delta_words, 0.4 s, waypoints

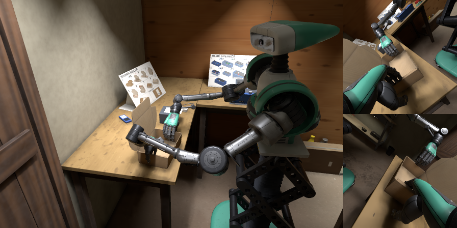R 2 747 1140, -6 99 -12, -30 -13 -95, 46, tips 15 18 125, 21 80 125, 4 78 125, -12 76 122, -29 76 110. L -106 687 882, 0 100 4, -32 4 -95, 44, tips 15 -18 124, 21 -78 126, 4 -76 126, -13 -76 122, -27 -78 109. Base. Camera 1572, -1 46 89, 100 1 0

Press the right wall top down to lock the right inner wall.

R right 1 down 11 away 10 tipaway 2 cw 1 tipright 2 close 3t500500500i500495500m500498500r500498500l500495500 L right 1 down 20 near 1 tipnear 2 open 3t500499501i500494501m500500499r500500500l500501500
